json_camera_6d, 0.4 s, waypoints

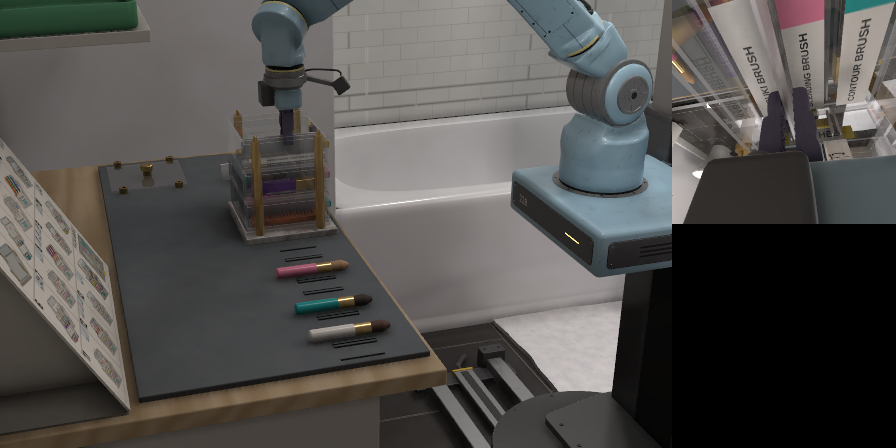R -81 -145 1610, 2 92 39, -27 -37 89, 8. Base. Camera 665, -1 -92 -39
{"arm": {"position": [-0.081, -0.145, 1.610], "rotation": [-0.962, 0.121, -0.245, -0.273, -0.372, 0.887], "gripper": 0.008}, "base": [0.000, 0.000, 0.000]}

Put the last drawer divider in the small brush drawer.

{"arm": {"position": [-0.081, -0.174, 1.602], "rotation": [-0.962, 0.120, -0.246, -0.273, -0.372, 0.887], "gripper": 0.009}, "base": [0.000, 0.000, 0.000]}
